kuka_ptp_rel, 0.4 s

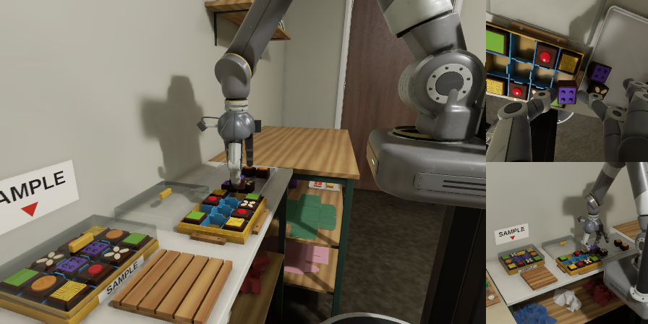R joints -1 22 -2 125 -12 37 66, 491 -19 90, 1 -3 -100, 25 -97 3, 34, tips 0 -30 176, 30 106 170, 0 28 178, -30 105 170. Torso joints 706. Camera 241 657 336, 31 -91 -28, -95 -32 0

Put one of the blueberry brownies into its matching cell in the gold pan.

PTP_REL {A1 -9.20, A2 1.58, A3 -2.16, A4 -0.56, A5 1.42, A6 -0.37, A7 17.92}
GRIP(19.5)
